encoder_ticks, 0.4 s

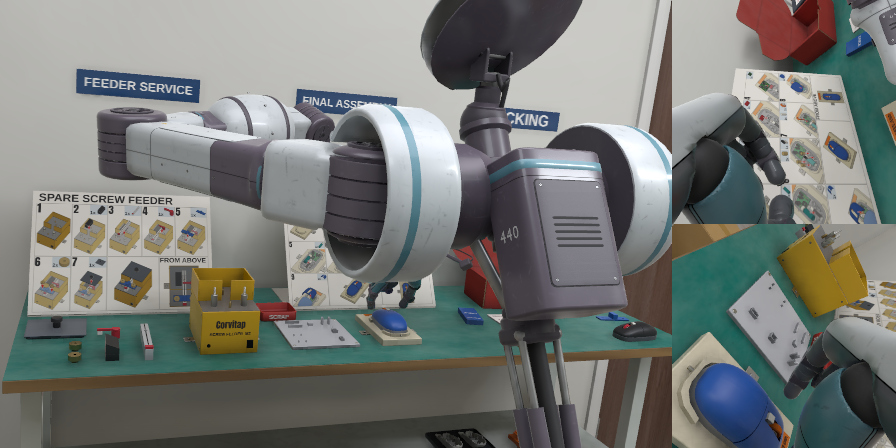R joints 117 60 -109 115 83 -29 -40, 684 -166 71, 42 -3 -91, 5 100 -1, 41, tips 22 16 153, 22 100 155, 9 55 92. L joints 119 37 -85 104 71 -55 -6, 788 -15 275, 40 12 -91, -32 95 -2, 3, tips 24 -42 133, 26 -75 135, 9 -54 92. Torso joints 433. Base. Camera -741 604 563, 90 -39 -19, -38 -92 9
3382,2726,806,3355,2990,1714,1591,41,22,16,153,22,100,155,9,55,92,3399,2464,1076,3232,2857,1421,1978,3,24,-42,133,26,-75,135,9,-54,92,433,0,0,2048

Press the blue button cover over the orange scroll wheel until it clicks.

3428,2803,835,3431,3046,1652,1569,41,21,16,153,22,100,155,9,55,92,3394,2463,1073,3231,2854,1424,1978,3,24,-42,133,26,-75,135,9,-55,92,437,0,0,2048
